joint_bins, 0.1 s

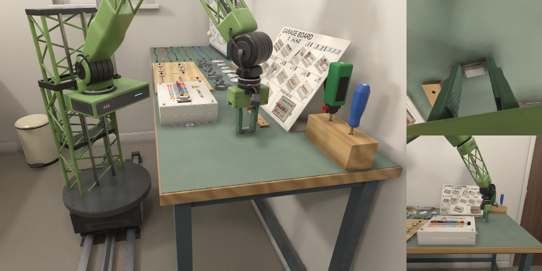R joints 8 41 97 0 41 -150, 882 -112 6, 0 0 -100, -61 -79 0, 37. Torso joints 558. Base. Camera 1187 -833 377, -48 76 -45, 84 54 0

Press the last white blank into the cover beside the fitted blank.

128 128 128 128 128 128 65 128 128 128 128
